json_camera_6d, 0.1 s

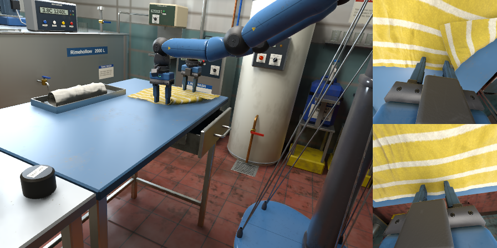R 17 -190 1354, -10 92 37, -90 -24 35, 45. L -106 -104 1101, -3 94 34, 91 16 -38, 45. Base. Camera 1194, 10 -93 -37
{"right": {"position": [0.017, -0.190, 1.354], "rotation": [-0.415, 0.300, -0.859, -0.905, -0.236, 0.355], "gripper": 0.045}, "left": {"position": [-0.106, -0.104, 1.101], "rotation": [0.412, -0.299, 0.861, 0.911, 0.161, -0.380], "gripper": 0.045}, "base": [0.000, 0.000, 0.000]}

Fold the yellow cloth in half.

{"right": {"position": [0.017, -0.187, 1.355], "rotation": [-0.415, 0.299, -0.859, -0.905, -0.234, 0.356], "gripper": 0.045}, "left": {"position": [-0.102, -0.099, 1.102], "rotation": [0.412, -0.296, 0.862, 0.909, 0.206, -0.363], "gripper": 0.045}, "base": [0.000, 0.000, 0.000]}
